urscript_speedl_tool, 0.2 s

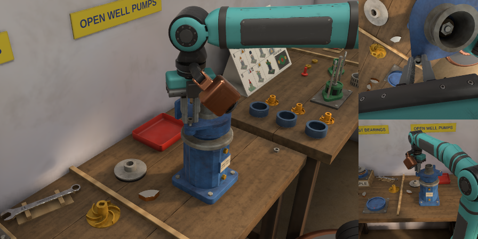R 23 478 783, 0 100 0, 98 0 19, 16. Camera 1480, 0 53 85, 100 1 0

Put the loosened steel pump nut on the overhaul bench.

speedl(in_tool([-0.002, 0.000, -0.012, 0.00, 0.00, 0.00]), a=5)
rq_move(255)
